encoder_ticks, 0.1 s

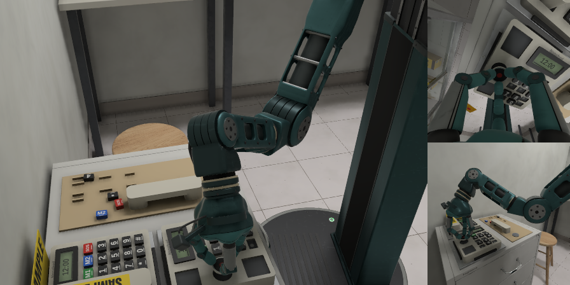R joints -48 33 87 30 -93 137, 371 412 74, 0 -1 -100, 18 -98 1, 20, tips 0 -15 152, 18 10 152, -17 10 153. Torso joints 556. Base. Camera 411 914 696, -4 -81 -58, -100 5 0
1498,2424,3041,2394,990,3610,20,0,-15,152,18,10,152,-17,10,153,556,0,0,2048

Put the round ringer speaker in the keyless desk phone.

1497,2416,3026,2398,1010,3600,5,0,-10,150,11,7,149,-9,5,149,556,0,0,2048
